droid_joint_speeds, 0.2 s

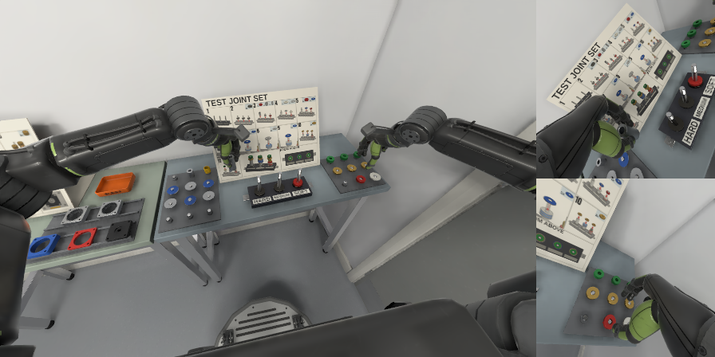R joints 87 79 -88 107 63 -62 48, 494 -424 919, 0 0 -100, 97 -24 0, 50, tips 15 14 124, 24 79 125, 6 80 125, -10 40 66, -22 39 59. L joints 90 29 -84 102 63 -71 51, 522 24 961, 0 0 -100, -91 42 0, 15, tips 15 -30 124, 24 -58 125, 6 -63 125, -10 -43 56, -22 -41 51. Torso joints 366. Base. Head -10 48. Camera 100 -15 1333, 66 -11 -75, -17 -98 0

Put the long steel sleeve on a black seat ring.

[-0.06, 0.17, -0.02, -0.40, 0.04, 0.13, -0.14, 0.48, 0.000, 0.000, 0.000, 0.000, 0.000, 0.000, 0.000, 0.000, 0.000, 0.000, 0.000, 0.000, 0.000, 0.000, 0.000, 0.08, -0.46, -0.03, -0.04, 0.05, -0.02, 0.05, 0.99, 0.000, 0.000, 0.000, 0.000, 0.000, 0.000, 0.000, 0.000, 0.000, 0.000, 0.000, 0.000, 0.000, 0.000, 0.000, -0.002, 0.000, 0.000, 0.00, 0.00, 0.00]
